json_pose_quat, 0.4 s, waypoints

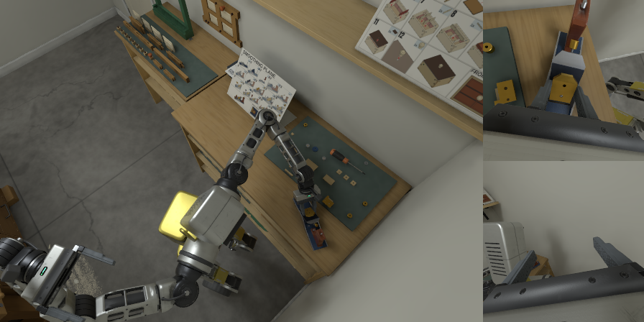R -39 -273 683, 97 6 -24, 8 -99 7, 110. L 375 276 71, 33 -42 -84, -79 -61 0, 44. Base. Camera 314 -164 1321, -23 41 -88, 93 37 -7
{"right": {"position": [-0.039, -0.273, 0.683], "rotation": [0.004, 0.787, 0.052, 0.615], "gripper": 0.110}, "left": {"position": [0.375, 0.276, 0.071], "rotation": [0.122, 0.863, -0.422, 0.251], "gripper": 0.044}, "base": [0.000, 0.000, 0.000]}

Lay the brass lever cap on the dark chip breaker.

{"left": {"position": [0.375, 0.273, 0.071], "rotation": [0.122, 0.863, -0.422, 0.250], "gripper": 0.035}}
